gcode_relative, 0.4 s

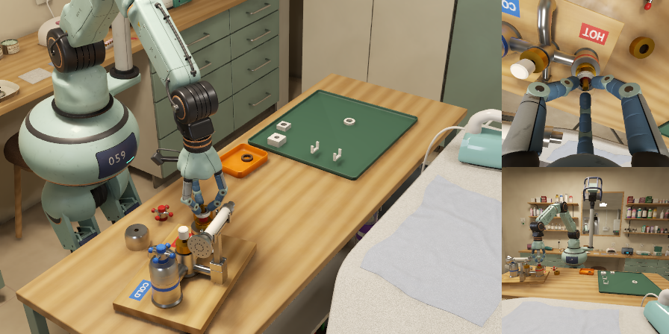R 535 -157 143, 0 0 -100, 0 100 0, 20, tips 0 -18 147, 16 9 147, -15 9 146. Base. Camera 1333 -1040 996, -51 67 -54, 81 59 -2

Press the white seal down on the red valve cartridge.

G91 G1 X0.0 Y0.0 Z-8.5 A0.0 B0.0 C0.0 S20.6
